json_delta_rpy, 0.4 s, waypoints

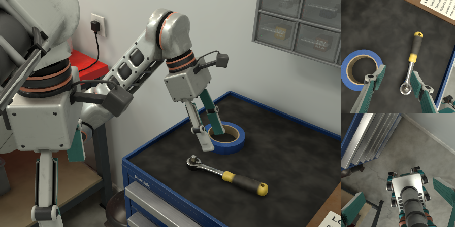R 417 41 220, 0 0 -100, 0 -100 0, 144. L 671 358 82, 38 -21 -90, -48 -88 0, 60. Camera 544 -337 603, 4 83 -55, 100 -4 0

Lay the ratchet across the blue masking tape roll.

{"right": {"position": {"x": 0.1, "y": 0.0, "z": 0.0}}, "left": {"position": {"x": -2.6, "y": -41.6, "z": -39.9}, "rotation": {"roll": 1.9, "pitch": 3.6, "yaw": -5.0}, "grip": 0.27}}
